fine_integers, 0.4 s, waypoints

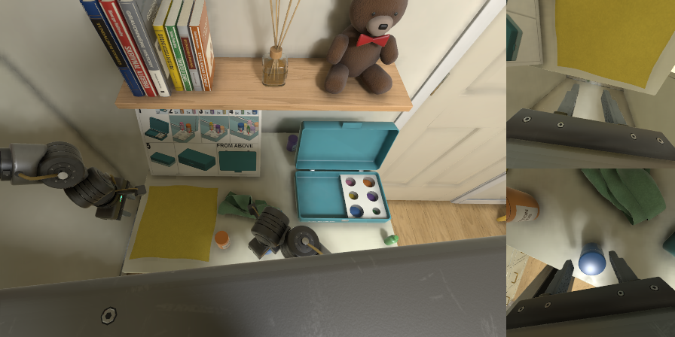R 274 -64 846, 0 0 -100, 62 -78 0, 66. L 421 352 916, 17 4 -99, -97 16 -16, 42. Base. Head -6 60. Camera 116 -6 1619, 49 -5 -87, -10 -99 0
27416,-6403,84595,29651,10352,18,6601,42143,35210,91622,-19365,22719,-1131,4173,0,0,0,-1006,10521

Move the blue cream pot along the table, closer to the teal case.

27437,-6403,84563,29656,10351,21,3901,42156,35171,91637,-19365,22719,-1128,4173,9,0,-2,-999,10513
